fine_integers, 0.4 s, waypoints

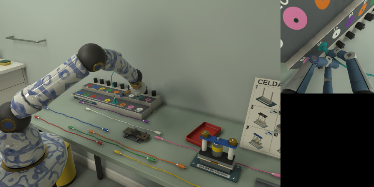R 715 -74 87, 64 36 -68, 58 34 74, 13, tips 0 22 117, 8 7 143, -7 7 142. Base. Camera -262 -752 626, 75 52 -41, 55 -83 -5
71469,-7354,8728,12772,22099,9625,1257,0,2200,11738,764,726,14271,-726,732,14182,0,0,0

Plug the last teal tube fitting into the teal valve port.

71060,-7540,6653,12893,22271,9516,1206,0,2191,11743,-880,-445,13127,942,-538,12961,-8,5,2
